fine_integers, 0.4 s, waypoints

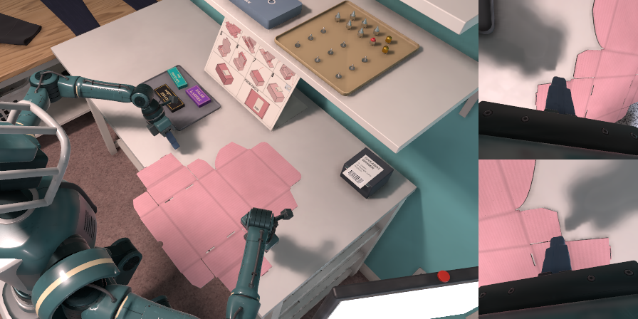R 505 -269 848, 17 16 -97, 4 -99 -16, 0. L 499 175 850, 16 -47 -87, -9 -88 46, 0. Base. Camera 141 -632 1965, 36 45 -81, 79 -62 0
50466,-26894,84800,-29678,-325,-2536,0,49888,17497,84978,26469,-630,2354,0,0,0,0

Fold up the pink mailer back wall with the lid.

50486,-26964,84740,-29663,-325,-2529,0,49901,17428,84959,26486,-630,2346,0,450,-2336,-19
